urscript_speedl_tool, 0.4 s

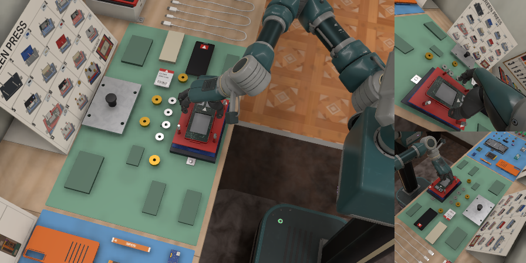R 34 957 605, 2 100 9, -97 -1 24, 76, tips 15 1 124, 24 92 126, 7 93 125, -10 40 66, -21 39 59. Base. Camera 1051, 2 87 49, 100 -2 0

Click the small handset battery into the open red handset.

speedl(in_tool([-0.018, 0.022, -0.006, -0.01, 0.02, 0.02]), a=5)
rq_move(58)
set_thumb([0.000, 0.008, 0.000])
set_index([0.000, -0.003, 0.000])
set_middle([0.000, -0.008, 0.000])
set_ring([0.000, 0.000, 0.000])
set_little([0.000, 0.000, 0.000])
set_base([0.000, 0.000, 0.000])
